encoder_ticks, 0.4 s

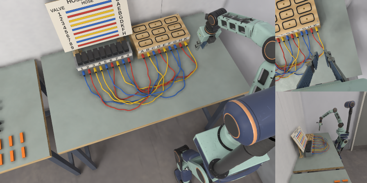R joints 42 24 42 104 -20 49 9, 541 -64 191, 19 0 -98, -1 -100 0, 25. Torso joints 380. Base. Camera -152 506 1295, 44 -12 -89, -32 -95 -3
2521,2316,2525,3228,1823,2601,2152,25,380,0,0,2048

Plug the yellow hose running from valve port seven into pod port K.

done
